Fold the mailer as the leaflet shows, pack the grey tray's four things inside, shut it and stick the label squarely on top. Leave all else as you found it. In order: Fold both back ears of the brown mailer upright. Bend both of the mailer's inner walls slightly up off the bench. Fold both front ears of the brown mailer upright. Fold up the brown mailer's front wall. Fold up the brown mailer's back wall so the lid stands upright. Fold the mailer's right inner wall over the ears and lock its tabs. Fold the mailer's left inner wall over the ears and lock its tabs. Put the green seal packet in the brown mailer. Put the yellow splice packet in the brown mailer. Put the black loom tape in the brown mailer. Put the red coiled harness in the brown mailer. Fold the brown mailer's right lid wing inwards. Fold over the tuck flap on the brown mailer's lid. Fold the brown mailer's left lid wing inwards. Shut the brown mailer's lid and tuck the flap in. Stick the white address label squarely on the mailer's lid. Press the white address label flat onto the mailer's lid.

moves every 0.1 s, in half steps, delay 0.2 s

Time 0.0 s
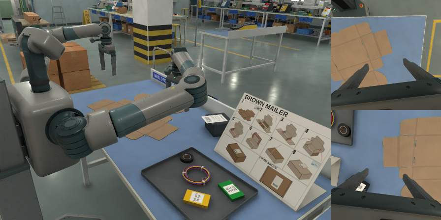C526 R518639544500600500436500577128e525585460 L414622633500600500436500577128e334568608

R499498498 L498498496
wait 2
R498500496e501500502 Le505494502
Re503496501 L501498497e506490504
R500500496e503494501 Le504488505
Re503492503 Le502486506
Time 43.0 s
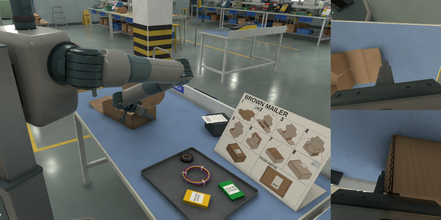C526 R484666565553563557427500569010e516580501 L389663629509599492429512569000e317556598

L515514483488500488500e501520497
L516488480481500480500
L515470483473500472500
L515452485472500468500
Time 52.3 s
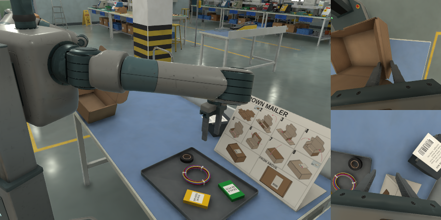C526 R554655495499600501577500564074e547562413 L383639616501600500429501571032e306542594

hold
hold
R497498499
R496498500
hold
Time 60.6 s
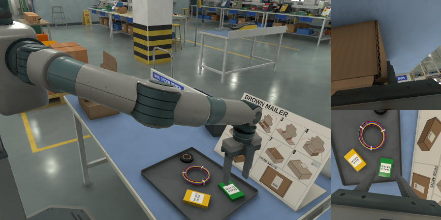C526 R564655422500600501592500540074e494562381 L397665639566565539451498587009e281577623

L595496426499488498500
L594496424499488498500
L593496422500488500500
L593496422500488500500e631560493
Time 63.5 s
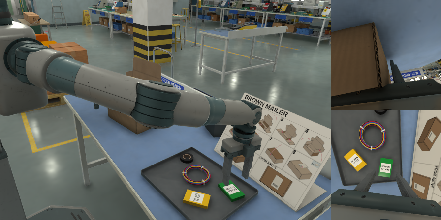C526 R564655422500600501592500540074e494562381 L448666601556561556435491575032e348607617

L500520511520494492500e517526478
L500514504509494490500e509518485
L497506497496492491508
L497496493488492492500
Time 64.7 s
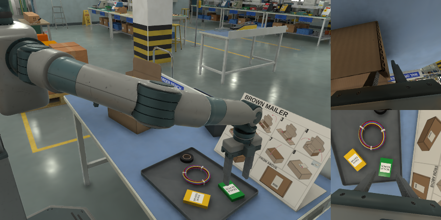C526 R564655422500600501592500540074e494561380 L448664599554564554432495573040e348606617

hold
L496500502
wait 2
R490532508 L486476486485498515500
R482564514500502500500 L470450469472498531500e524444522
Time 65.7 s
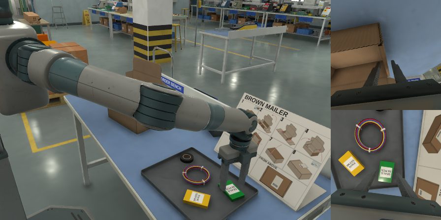C526 R562665424500600501592500539074e495564382 L443656595542579544432495573040e350599620

L470438510488500514500
R496502502499500498496 L454446536486500512500
R496498502500500500500 L432462561481500517500
R496498502500500500496 L417476576476498521500e406452535
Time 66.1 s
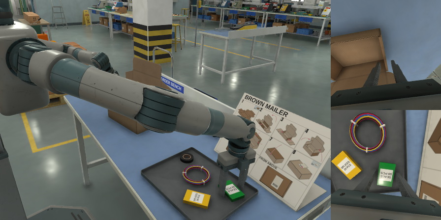C526 R562670424500600500592500539069e495566384 L438644594530590533433495574040e351587625

L406488582475498523500e398454531
R498498501500500500496 L403492586473498524500
R497498499 L402492586473500524500
R497496499500500500496 L402492586473500524500
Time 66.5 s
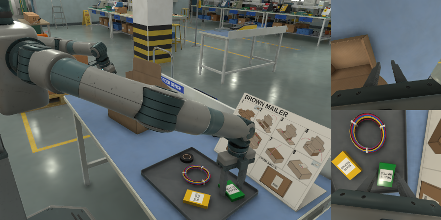C526 R562670424500600500592500539061e496566384 L425641606520596522432497574040e339581629

R497496499 L403490586473498524500
R497496499500500500496 L408492581474498521500
L433492558481498517500
R498498501500500500496
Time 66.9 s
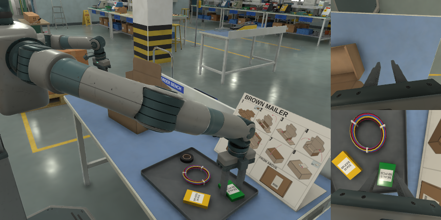C526 R562670424500600500592500539056e496566384 L409640620506600506432500574040e323576631

hold
hold
hold
hold
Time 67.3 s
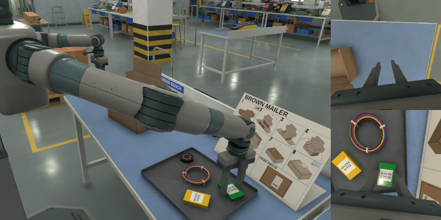C526 R562670424500600500592500539055e496566384 L403639625500600499432501573040e318574632

R497484499
R496468502
R488440512500494500500
R475424530500488500500
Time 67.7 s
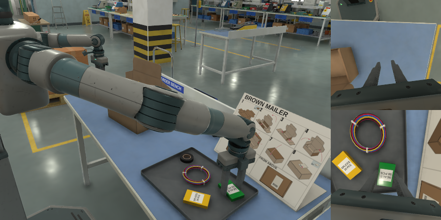C526 R562669424500600500592500539055e496566384 L403639625500600500432501573040e318574632

R454432556500476500500
R435452583500464500500e502478499
R421470602500456500500e506486508 L496500502
R418476610500454500500
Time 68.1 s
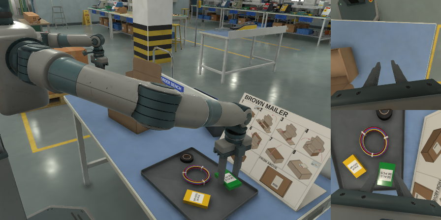C526 R556658432500600500587500550055e494562380 L403639625500600500432500573040e318574632

R416478611500454500500
R417478612500452500500
R417480612501452502500
R417480612501452502500
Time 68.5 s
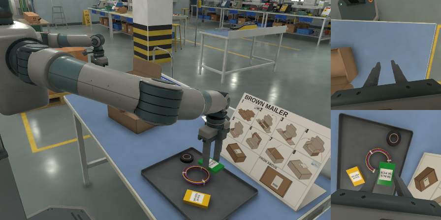C526 R544655448501600500573500569055e495561382 L403639625500600500432500573040e318574632

R419480612501454502500e529500559
R419478612500454500500e531494565
R419478612500456500500
R418478610500456500500
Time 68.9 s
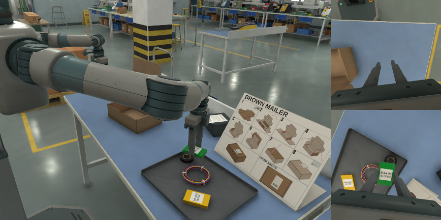C526 R531652467500600500551500586055e499561389 L403639625500600500432500573040e318573632

R418478610501458502500
R416478611501458502500
R416480611501458502500
R415480609500458500500e525494609
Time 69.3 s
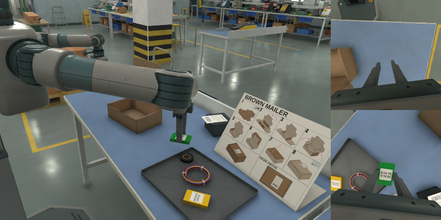C526 R517649485500600500528500596055e504561402 L403639626500600500432501573040e318574632

R415482609502460499500
R415484609502462499500
R415486609500462500500
R415488609500462500500
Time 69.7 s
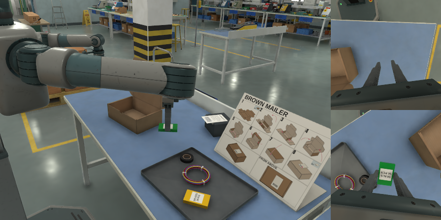C526 R502645506501600500501500600055e509560423 L403639626500600500432501573040e318574632

R415490609501462502500
R415492609503462501500
R414494607503462501500e486502634
R414496607502462499500 Le504496500
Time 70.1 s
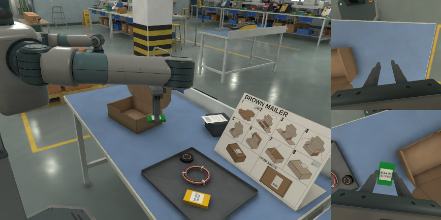C526 R489644523500600500482500598055e509561439 L403639626500600500432501573040e318574632

R414498607500462500500
R415500609500460500500
R415502609500458500500
R415502609502458499500
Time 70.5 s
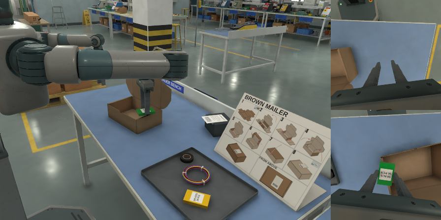C526 R475644541500600500460500592055e507560460 L403639626500600500432500573040e318573632

R417504608502456499500
R421504602503458501500
R444502573503468501500
hold
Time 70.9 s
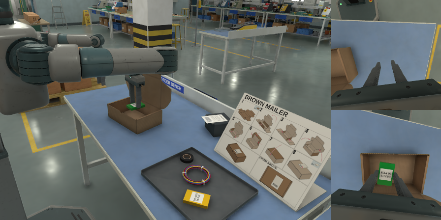C526 R459645562500600499436501577055e496562487 L402639626500600500432501573040e317573632

hold
hold
hold
hold
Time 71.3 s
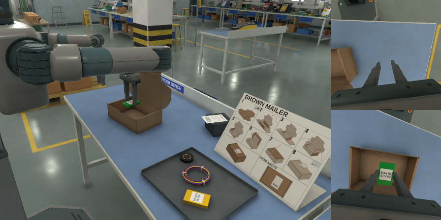C526 R456645567500600500431500572055e494563491 L403639626500600500432501573040e318573632

R497498499
R499502498
R501528497
R501556497
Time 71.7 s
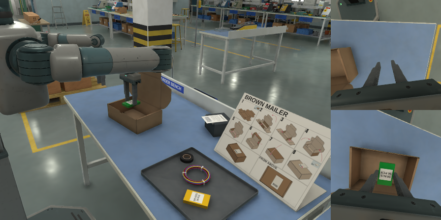C526 R456645567500600500431500572055e494563492 L402639626500600499432501573040e317573632

R500578496
R501586497500502500500
R501588497
R501584497
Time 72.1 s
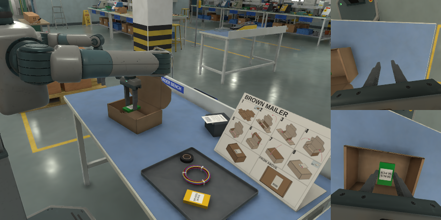C526 R456654567500600500431500572055e493568492 L403639626500600499432501573040e317573632

R501568497
R501546497
R499524498
R499510498501500497511
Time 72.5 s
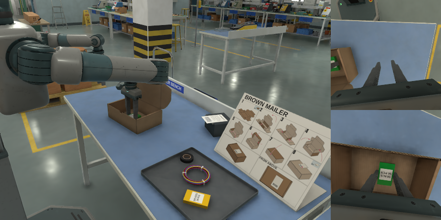C526 R456669567500600500431500573056e491577492 L403639626500600499432501573040e318573632

hold
R499504498500500500500
hold
hold
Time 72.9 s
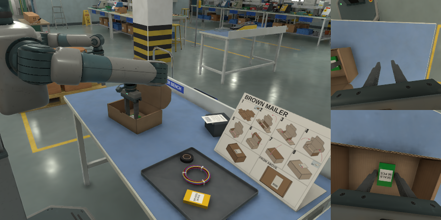C526 R456670567500600500431500573067e490578493 L403639626500600499432501573040e318573632

hold
hold
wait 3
R502496495
hold
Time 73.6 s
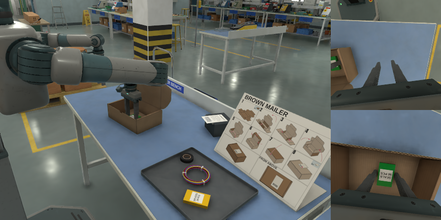C526 R456670567500600500431500573067e490578493 L403639626500600499432501573040e318573632

hold
hold
hold
R499480498
R499456498
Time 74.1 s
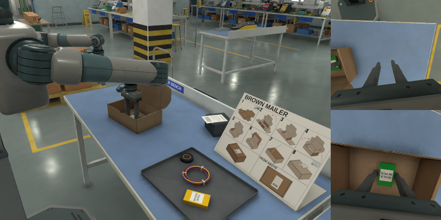C526 R456670567500600500431500573067e491578492 L403639626500600499432501573040e318573632

R499416498
R500388496
R504376488500502500500
R512386471500504500500
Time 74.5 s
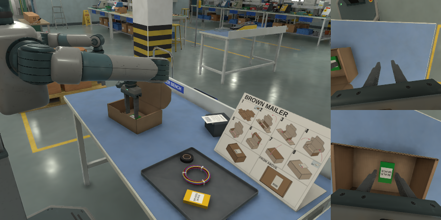C526 R456662567500600500431500573067e492575492 L403639626500600499432501573040e318573632

R527420439500508500500e537446443
R543456406500514500508
R555484382498518501500
R559496370498522501500
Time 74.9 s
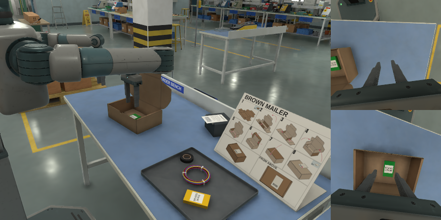C526 R460644559501600501434500575073e498562484 L402639626500600499432501573040e318573632

R558502368498524501500
R558504368500526500500
R558506368500528500500
R558506368498528501500
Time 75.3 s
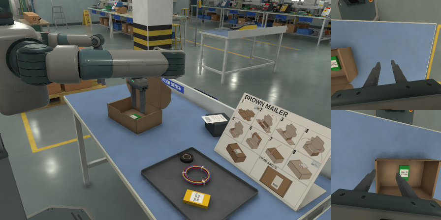C526 R470644538500600501445500584075e506561462 L403639626500600499432501573040e317573632

R558508368498528501500e513496365
R559510370498528501500
R559510370500528500500
R559510370500528500500
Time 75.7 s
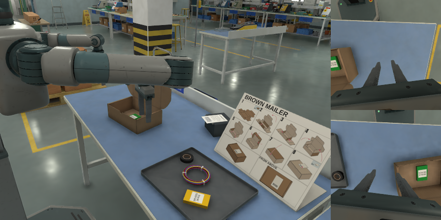C526 R479645519500600500458500591075e509561444 L403639626500600499432501573040e317573632

R559510370498528501500
R559512370498528501500e474496364
R559512371498528501500e467492369
R559512371499528498500
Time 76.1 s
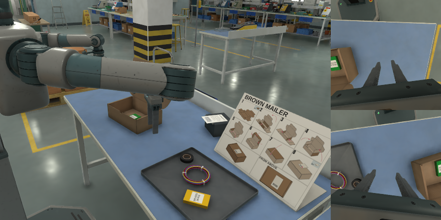C526 R489647497500600501473499596075e508561419 L403639625500600499432501573040e317573632

R561512371499528498500
R559512370499528498500
R561510371500528500500
R559510371500528500500
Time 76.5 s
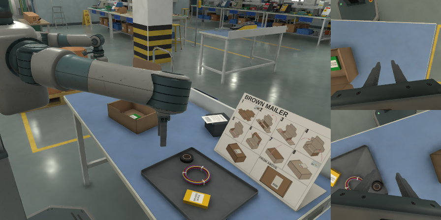C526 R501650473500600500491500600075e499560390 L403639625500600500432501573040e318573632

R559508371498528501500
R559508371499528498500
R559508371499528498500
R559508370499528498500
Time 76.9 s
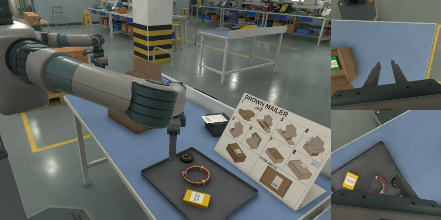C526 R511652451500600500508500600075e489559373 L403639625500600500432501573040e318573632

R557508370500526500500
R557506370500526500500
R559508370497526499500
R555506377499526498500
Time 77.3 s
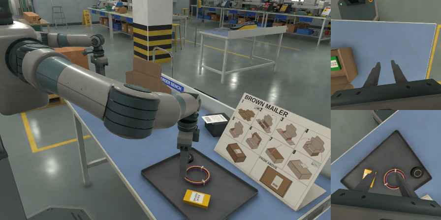C526 R520653433500600501521499598075e481558363 L403639625500600500432501573040e318573632

R539504412
hold
hold
hold
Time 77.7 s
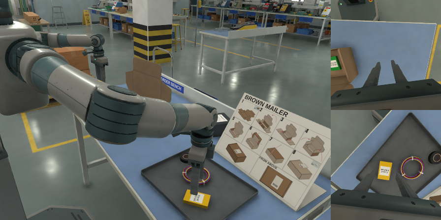C526 R529655413500600501534499594075e474556356 L403639625500600500432500573040e318573632

R498496501
hold
hold
hold
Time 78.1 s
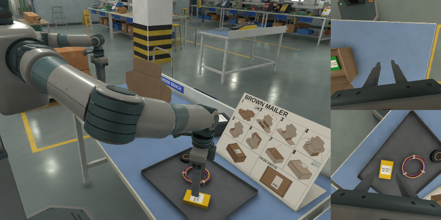C526 R529655413500600500534499594075e474556356 L403639625500600500432500573040e318573632

R496498502
R497496503
hold
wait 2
R498536501500502500500
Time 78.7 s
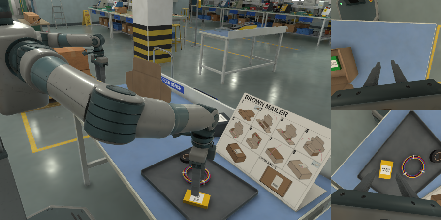C526 R529654414500600500534500594075e474556356 L403639625500600500432500573040e318573632

R498570501
R497584499
R497570499
R497546499
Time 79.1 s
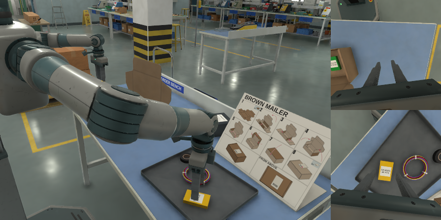C526 R529661414500600500535500594075e475557357 L403639625500600500432501573040e318573632

R496526500
R497512499
R498504501
hold
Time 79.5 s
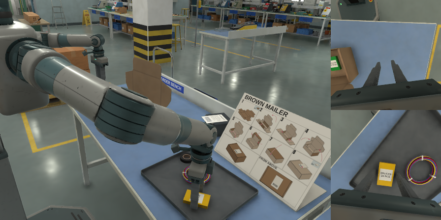C526 R529669414500600500535500594075e478559360 L403639625500600500432500573040e318573632

hold
R498496501500500500496
hold
R498496501500500500496
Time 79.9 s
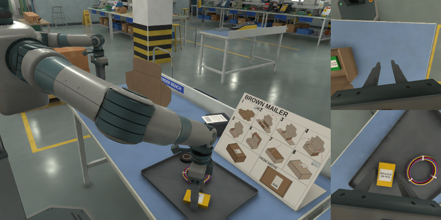C526 R529670414500600500535500594073e478559360 L403639625500600500432500573040e318573632

hold
R497498499500500500496
hold
R497498499500500500496
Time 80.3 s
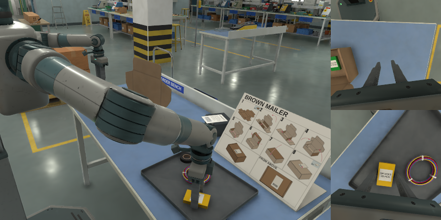C526 R529670414500600500535500594062e479559360 L403639625500600500432500573040e318573632

hold
R498498501500500500496
hold
R498498501500500500496
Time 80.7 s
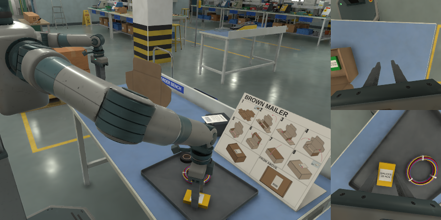C526 R529670414500600500535500594056e478559360 L403639625500600500432500573040e318573632

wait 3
R497484499
R494468502
R490442517499496498500
R481426538500490500500
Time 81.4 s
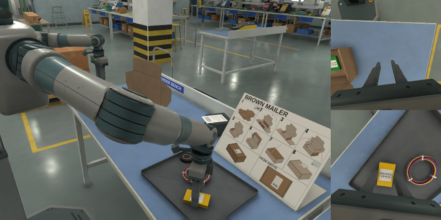C526 R529668414500600500535500594055e478559360 L403639625500600500432500573040e318573632

R468432574500482500500
R456452603500476500500
R448472625500472500500
R445478633500470500500
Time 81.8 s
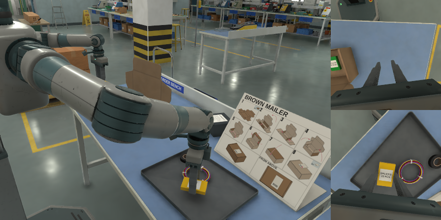C526 R526659421500600500529500596055e477557359 L403639625500600500432500573040e318573632

R443480634500470500500
R440478633500470500500
R440478633500470500500e563512584
R440478633501470502500
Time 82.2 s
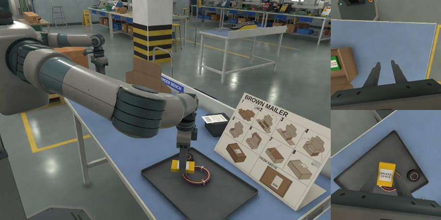C526 R516655446500600500510500600055e487561370 L403639625500600500432500573040e318573632

R442478632501470502500
R442480632501470502500
R440480633500472500500
R440480633500472500500
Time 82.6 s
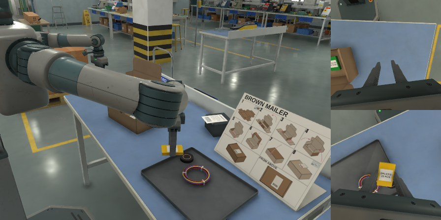C526 R508652466500600500495500600055e495562382 L403639625500600500432500573040e318573632

R440478633502472499500
R440478631502472499500e541506635
R438480632503472501500e534502640
R440480631500472500500
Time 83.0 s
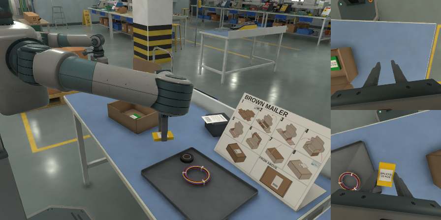C526 R497648491500600500476500597055e505565408 L403639626500600500432500573040e318573632

R440482631500472500500
R440482631502472499500
R440484631502470499500
R440486631503470501500
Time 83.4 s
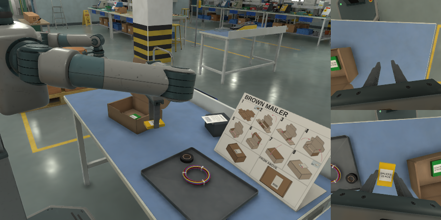C526 R487646513500600500461501592055e509565432 L403639626500600500432500573040e318573632

R440490633501468502500e484502650
R442496632500466500500e475502649
R442502632502464499500e467502646
R445506624502466499500 L499498498
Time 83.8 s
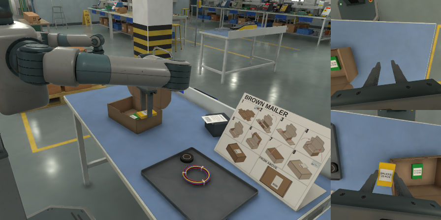C526 R477644536499600499444500583055e507566457 L403639626500600500432501573040e318573632

R461506588502474499500
R480502545
hold
hold
